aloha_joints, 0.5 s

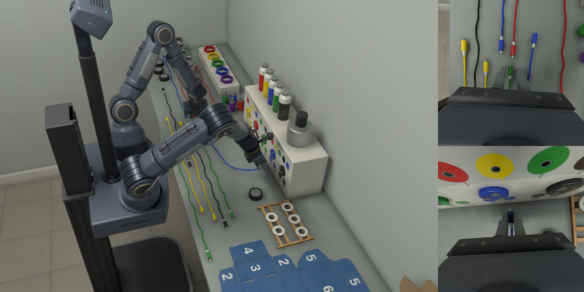R joints -8 54 11 94 -82 33 80, 589 -71 57, 47 -1 -88, -1 -100 0, 12. L joints 2 35 -12 118 -74 41 141, 394 370 51, 2 47 -88, 100 -4 0, 23. Torso joints 584. Base. Camera 19 -1293 1301, 22 73 -65, 96 -29 0
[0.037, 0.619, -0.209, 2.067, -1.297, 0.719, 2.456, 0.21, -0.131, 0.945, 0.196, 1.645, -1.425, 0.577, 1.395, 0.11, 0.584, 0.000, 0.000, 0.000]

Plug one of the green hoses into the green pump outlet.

[0.048, 0.739, -0.243, 2.036, -1.365, 0.661, 2.580, 0.00, -0.119, 0.967, 0.214, 1.582, -1.376, 0.596, 1.319, 0.00, 0.584, 0.000, 0.000, 0.000]
